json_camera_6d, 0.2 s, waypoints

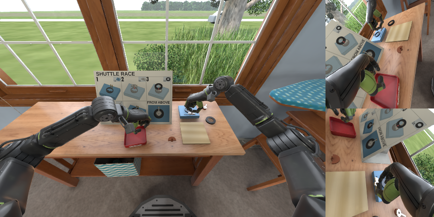R 166 19 623, 0 79 61, -83 -34 45, 0, tips 18 37 107, 19 53 109, 7 44 67, -10 41 60, -21 40 54. L -98 100 520, 0 73 68, -69 49 -53, 7, tips 18 -31 107, 18 -63 108, 6 -44 74, -10 -40 66, -21 -39 60. Base. Camera 507, 0 -74 -68
{"right": {"position": [0.166, 0.019, 0.623], "rotation": [-0.563, 0.506, -0.654, -0.827, -0.343, 0.446], "gripper": 0.000, "thumb": [0.018, 0.037, 0.107], "index": [0.019, 0.053, 0.109], "middle": [0.007, 0.044, 0.067], "ring": [-0.010, 0.041, 0.060], "little": [-0.021, 0.040, 0.054]}, "left": {"position": [-0.098, 0.100, 0.520], "rotation": [0.720, 0.470, -0.511, -0.694, 0.492, -0.526], "gripper": 0.007, "thumb": [0.018, -0.031, 0.107], "index": [0.018, -0.063, 0.108], "middle": [0.006, -0.044, 0.074], "ring": [-0.010, -0.040, 0.066], "little": [-0.021, -0.039, 0.060]}, "base": [0.000, 0.000, 0.000]}

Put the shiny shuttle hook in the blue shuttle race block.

{"right": {"position": [0.166, -0.008, 0.652], "rotation": [-0.564, 0.508, -0.651, -0.826, -0.343, 0.448], "gripper": 0.000, "thumb": [0.019, 0.041, 0.105], "index": [0.020, 0.049, 0.106], "middle": [0.007, 0.044, 0.067], "ring": [-0.010, 0.042, 0.059], "little": [-0.021, 0.040, 0.053]}, "left": {"position": [-0.098, 0.100, 0.519], "rotation": [0.731, 0.463, -0.501, -0.683, 0.498, -0.535], "gripper": 0.006, "thumb": [0.018, -0.031, 0.107], "index": [0.018, -0.063, 0.108], "middle": [0.006, -0.044, 0.075], "ring": [-0.010, -0.040, 0.066], "little": [-0.021, -0.039, 0.060]}, "base": [0.000, 0.000, 0.000]}
